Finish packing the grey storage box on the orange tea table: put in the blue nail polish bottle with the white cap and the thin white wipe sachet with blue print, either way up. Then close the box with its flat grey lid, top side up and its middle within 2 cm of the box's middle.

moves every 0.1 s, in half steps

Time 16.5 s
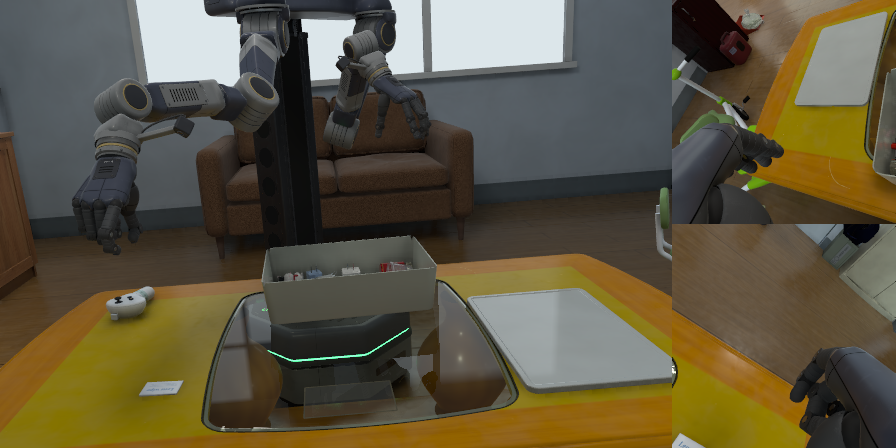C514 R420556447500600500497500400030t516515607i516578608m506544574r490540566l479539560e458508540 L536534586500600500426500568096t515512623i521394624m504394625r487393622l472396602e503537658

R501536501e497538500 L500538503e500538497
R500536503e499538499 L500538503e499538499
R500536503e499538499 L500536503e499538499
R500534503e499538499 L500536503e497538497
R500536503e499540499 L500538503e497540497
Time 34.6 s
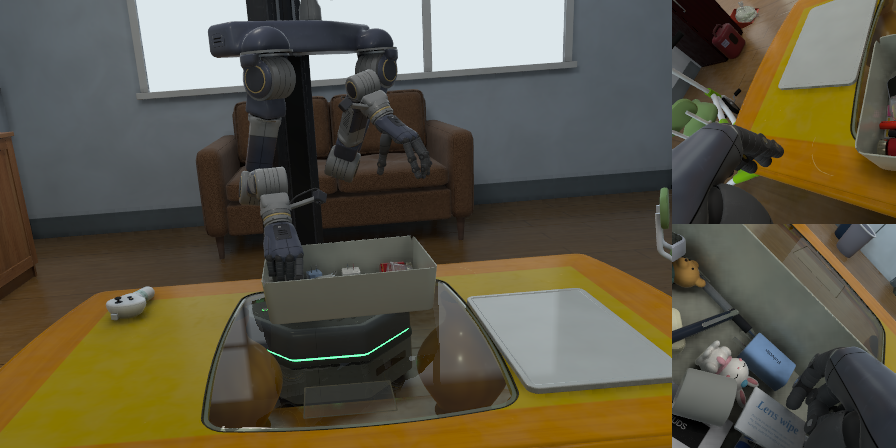C514 R473603524500600500525500403022t516521607i517571608m506545564r490542557l478541552e443567622 L536556586500600500426500568096t515512623i521394624m504394625r487393622l472396602e502560656

Rt499496500i499506500m500499504r500500502l501498502
Rt500497500m500499507r500497504l501497503
Rt500499500m500499507r500499506l500499505
Rm500500505r500500504l500500504
Rm500500503r500501503
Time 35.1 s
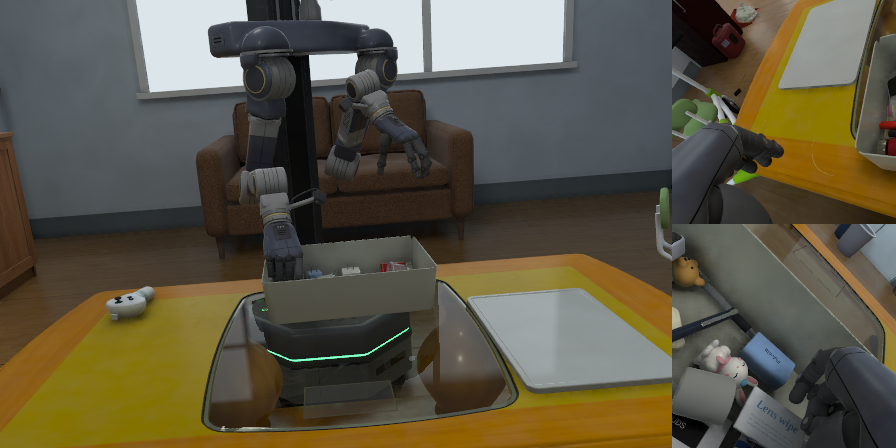C514 R473603524500600500525500403028t516517607i516577608m506544572r490541563l478539557e443567622 L536556586500600500426500568096t515512623i521394624m504394625r487393622l472396602e502560656

Rr500500502l501500502
R501498501r500500502
Rl500500502
Rr500499501
hold
R499486501 L509502503496496501500t500492501i500508501m500508500r500508500l500506503
R499468501 L527508507490486504500t500489501i500512501m500512500r500512500l500509505
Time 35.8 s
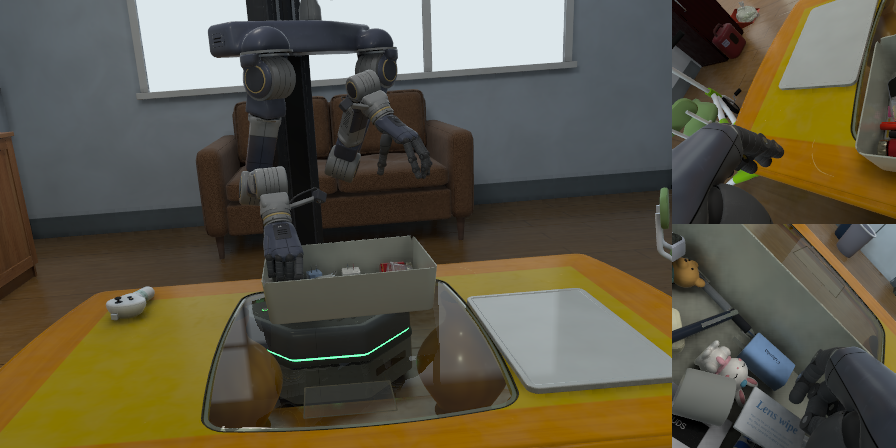C514 R473602524500600500525500403028t516517607i516577608m506544574r490540566l478539560e443567622 L537557586499600499425500567096t515510624i521397625m504396625r488395622l472397603e502560657

R501446501 L548516511485476507500t500488501i500513501m500512500r500512500
R501428501 L568522514477466509500t500488500i500511500m500512500r500512500l501506503
R506420500 L579526513472458512500t500488500i500511500m500512500r500512500l501509503
R514420497501498501500 L585528516468454513500t500488500i500510500m500512500r500512500l501510502
R537434494501494501500 L586530518468452513500t500488500i500511500m500512500r500512500l500512501
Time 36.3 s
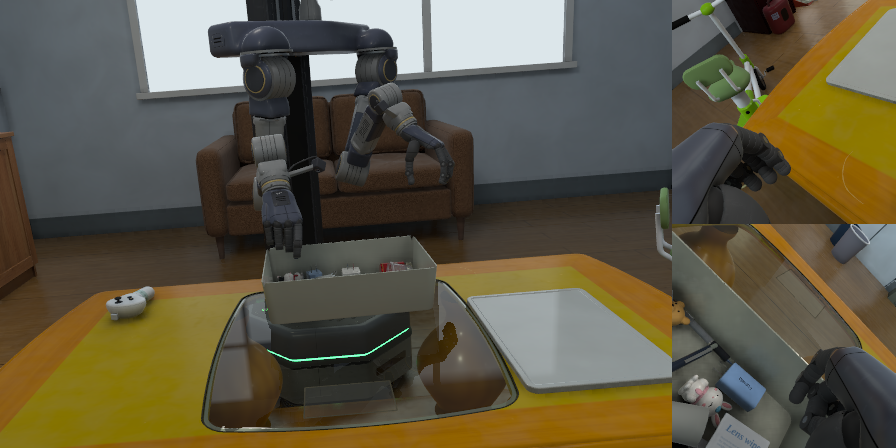C514 R475583524500600500526500403028t516517607i516577608m506544574r490540566l478539560e455570614 L555563588494597476407504537059t515490624i521417626m504416625r488416622l473414610e511566665

R569458487500488500500 L584530518468450513500t500489500i500512500m500512500r500512500l499507499
R593478479500484500500 L581530518466448514500t500491500i500505500m500505500r500505500l499505498e523512537
R603492475500484500500 L578530518466450514500t500498500i500505500m500505500r500504500
R607498476500482500500 L575530518468450516500t500497500i500502500m500502500r500502500l500505500
R609500475500482500500 L575530518468450516500t500493499i500506499m500503500l500504500
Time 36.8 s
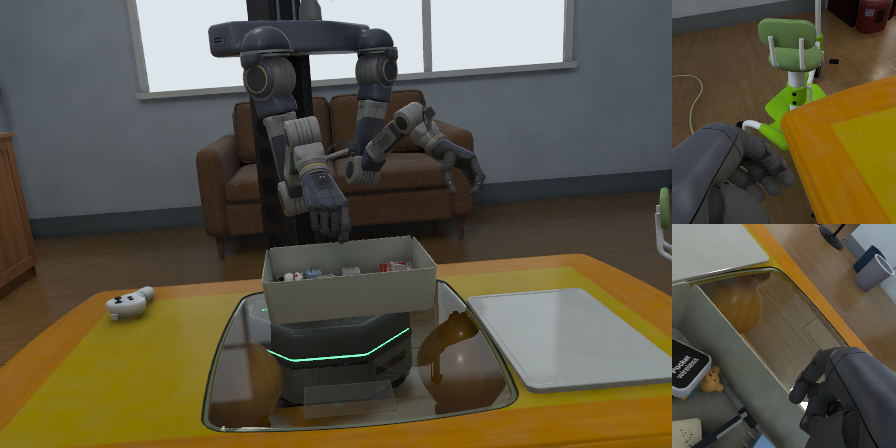C514 R499577518500600500539501408028t516517607i516577608m506544574r490540566l478539560e474570602 L578571591500583445401494490037t515480625i521428626m504428625r488427622l472423609e518569674

R609500475499482499500 L572530521469450517500t500498500i500501500m500501500
R607498476499482499500 L571530522470450519500
R607498476499482499500e562476474 L568530522470450519500i500498500
R609500475499482499500 L562532525470450521500e481492468
R607500476500484500500 L554532528472452526500e478490459
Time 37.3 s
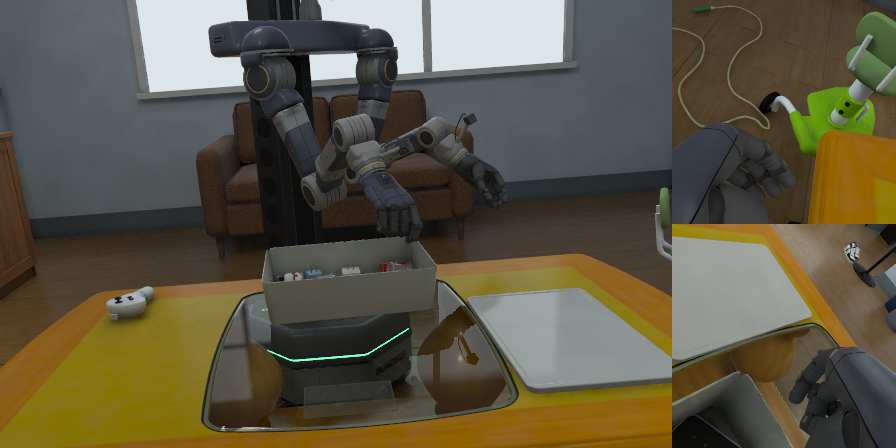C514 R530578511500600500555500416028t516517607i516577608m506544574r490540566l478539560e491564594 L599580596518566427419467451033t515477625i521429625m504429625r488428622l472426609e517569671

R606500475500484500500 L543530534472454529500e481488456
R606506475499482499500 L529528542472458534500e487488465
R603518475499482499500 L510528549472464540500
R595538478499484499500 L509534554471468541500
R586560481499486499500 L517544556468468538500
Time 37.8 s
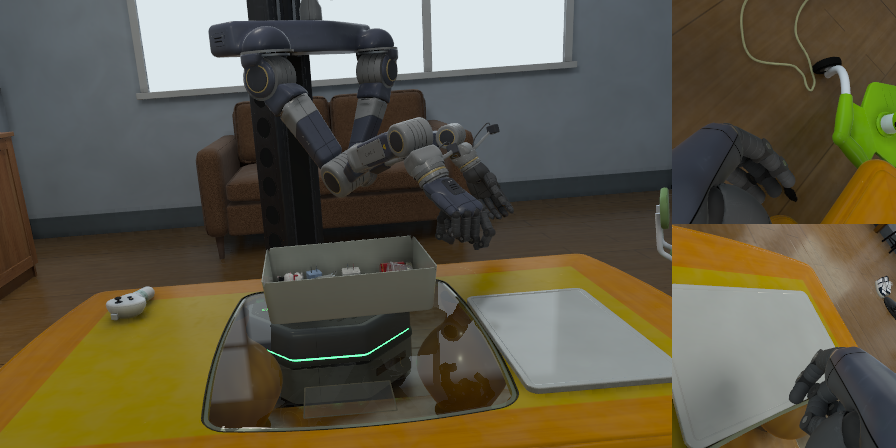C514 R559582504499600501568501427028t516517607i516577608m506544574r490540566l478539560e504554585 L607588608527553419460430441034t515477625i521429625m504429625r488428622l472426609e513566664

R571570482499490499500 L530554558464468534500
R554570488497492497500 L541560555461468531500
R538560493497494497500 L547560552461470529500
R525544494500496497500 L547556546463474523500
R513524496 L540546536470480516500
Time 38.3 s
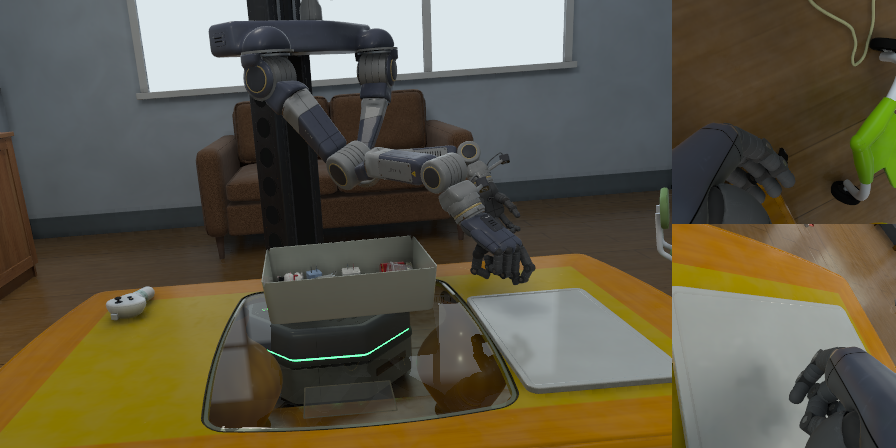C514 R574599500499600500574501432028t516517607i516577608m506544574r490540566l478539560e507548578 L619603622539531413499406465034t515477625i521429625m504429625r488428622l472426609e519567661

R501510499 L529532525480484511500
L517518514489490506500
L506506506
hold
hold
hold
